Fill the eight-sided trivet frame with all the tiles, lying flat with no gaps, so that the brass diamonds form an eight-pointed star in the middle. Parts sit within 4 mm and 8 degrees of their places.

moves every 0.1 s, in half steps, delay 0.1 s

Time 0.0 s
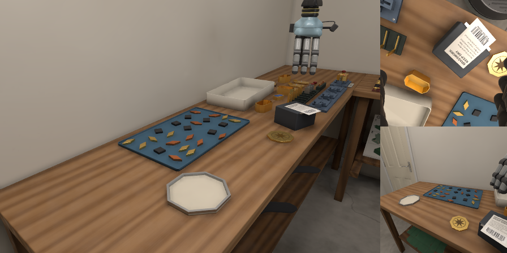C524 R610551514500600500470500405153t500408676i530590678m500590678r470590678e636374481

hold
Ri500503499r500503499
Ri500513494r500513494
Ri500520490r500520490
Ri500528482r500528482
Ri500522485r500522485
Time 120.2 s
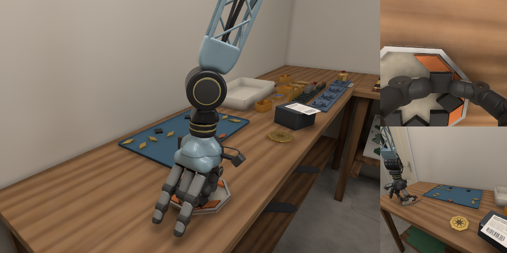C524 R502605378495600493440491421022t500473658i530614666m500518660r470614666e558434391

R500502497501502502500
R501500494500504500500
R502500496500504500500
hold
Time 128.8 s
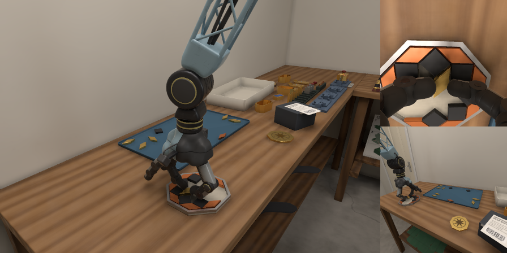C524 R495605388496600504423494563013t500478658i530613666m500515660r470613666e557438364

R497502500
R496500498500498500500
R496500498
hold
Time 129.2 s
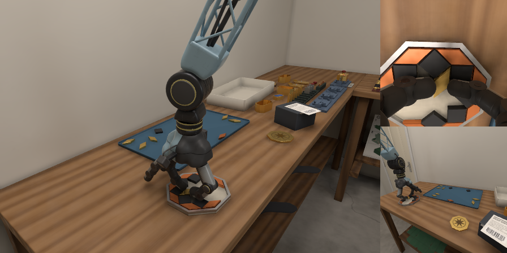C524 R495605388496600504422494562013t500478658i530613666m500515660r470613666e557438364

hold
Rt500501499m500498499
R497500500500500503500t500501500m500499500
R497498500t500499500m500501500
R497496500
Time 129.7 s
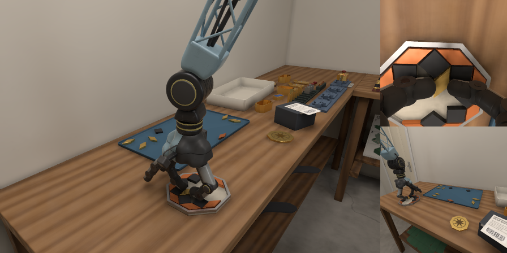C524 R495605388495600504422493562013t500478658i530613666m500514660r470613666e557438365

R499488498t500498500i500503498m500504500r500503498
R500476503t500495500i500507495m500508500r500507495
R492464526500490500500t500492500i500508493m500511500r500509493
R480460554500480500500t500492500i500507494m500510500r500508494
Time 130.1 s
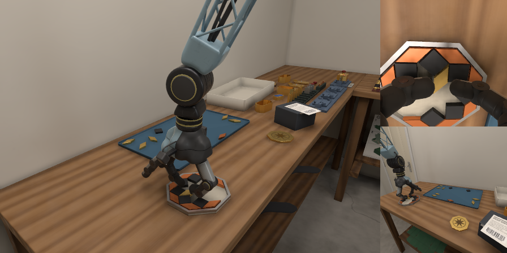C524 R494601389495600504421493560024t500474658i530619662m500521660r470619662e558435365

R471464579499472498500t500495500i500505495r500505496
R463470592499466498500t500498500i500504497r500503498
R456484609500458500500
R449496627501452502500r500501499
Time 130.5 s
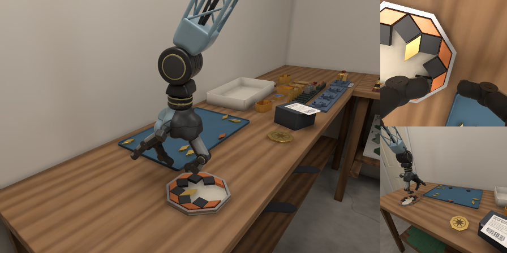C524 R487595407494600503409494540035t500470658i530625657m500528660r470624658e557434381

R448500635498450501500e484532616
R446500636498448501500r500501499e487538617
R447500634498448501500
R445500635501450502500
